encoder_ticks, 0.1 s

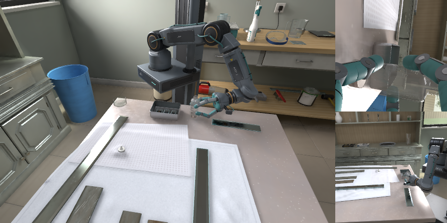R joints -102 70 75 -96 120 140, 163 492 59, 91 -34 -22, 1 -53 85, 41, tips 0 -19 147, 18 14 148, -36 23 152. Torso joints 445. Camera 657 985 546, -45 -67 -59, -83 56 0
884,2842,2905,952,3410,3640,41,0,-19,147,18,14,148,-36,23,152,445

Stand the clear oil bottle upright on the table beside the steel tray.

884,2837,2908,952,3411,3638,26,0,-20,147,16,14,147,-28,16,151,445
